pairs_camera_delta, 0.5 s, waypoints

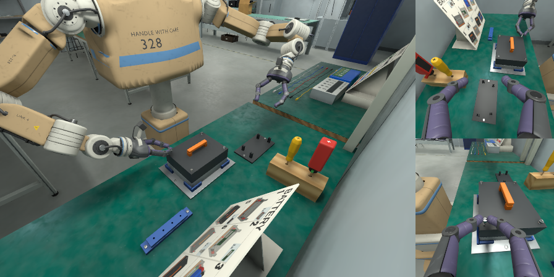R -149 34 684, 66 5 75, 64 49 -60, 6, tips 0 -11 146, 0 11 146. L 229 -146 718, -46 89 -9, -81 -38 44, 62, tips 0 40 146, 0 -39 146. Base. Camera 578, 2 -78 -63

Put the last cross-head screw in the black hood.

R: position x=+0 y=+4 z=+4 grip=-6 thumb thumb_x=+0 thumb_y=+3 thumb_z=-1 index index_x=+0 index_y=-3 index_z=-1 | L: position x=+0 y=+0 z=+0 grip=+1 thumb thumb_x=+0 thumb_y=+0 thumb_z=+0 index index_x=+0 index_y=+0 index_z=+0 | base forward=+0 left=+0 turn_left=+0.1
